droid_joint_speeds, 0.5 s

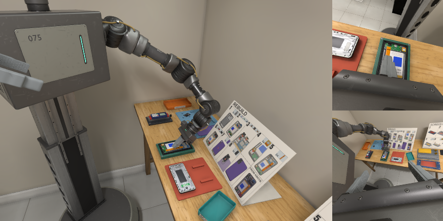R joints 81 60 -34 140 -65 30 -69, 368 -167 590, 10 81 -57, 99 -14 -3, 110. L joints 48 46 -85 58 -73 30 150, 360 363 48, -38 -59 -71, -84 54 0, 0. Torso joints 915. Base. Camera 805 -266 719, -54 67 -51, 77 64 2

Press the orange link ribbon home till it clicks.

[0.00, 0.00, 0.00, 0.00, 0.00, 0.00, 0.00, 0.00, 0.00, -0.01, 0.00, -0.02, 0.00, 0.00, -0.01, 1.00, 0.000, 0.000, 0.000, 0.000]
